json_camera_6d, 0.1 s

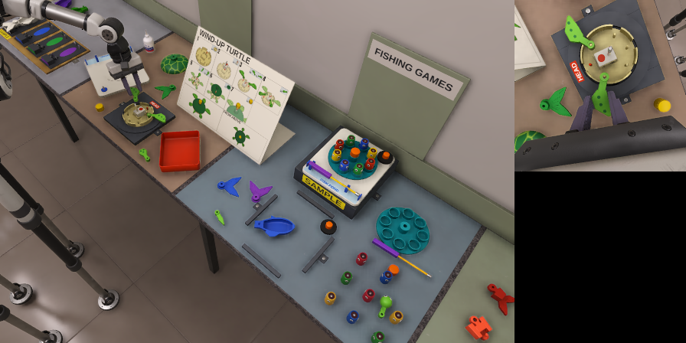R -447 -297 1405, 12 72 68, -81 47 -36, 28. Base. Camera 1036, 1 -59 -81
{"arm": {"position": [-0.447, -0.297, 1.405], "rotation": [0.580, 0.509, -0.636, -0.806, 0.472, -0.358], "gripper": 0.028}, "base": [0.000, 0.000, 0.000]}

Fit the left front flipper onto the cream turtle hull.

{"arm": {"position": [-0.447, -0.290, 1.415], "rotation": [0.581, 0.510, -0.635, -0.805, 0.473, -0.357], "gripper": 0.020}, "base": [0.000, 0.000, 0.000]}
